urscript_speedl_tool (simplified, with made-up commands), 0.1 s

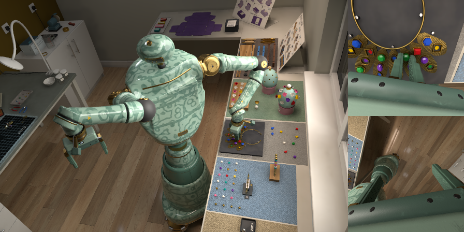R -453 812 695, 0 100 0, -90 0 -44, 110. L 163 1363 1203, 0 100 1, -50 1 -86, 14. Base. Camera 1397, -11 68 72, 99 16 0

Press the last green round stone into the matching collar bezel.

right: speedl(in_tool([0.000, 0.000, 0.000, 0.00, 0.00, 0.00]), a=5)
right: rq_move(0)
left: speedl(in_tool([-0.003, -0.004, 0.030, 0.00, 0.00, 0.00]), a=5)
left: rq_move(255)
set_base([0.000, 0.000, 0.00])
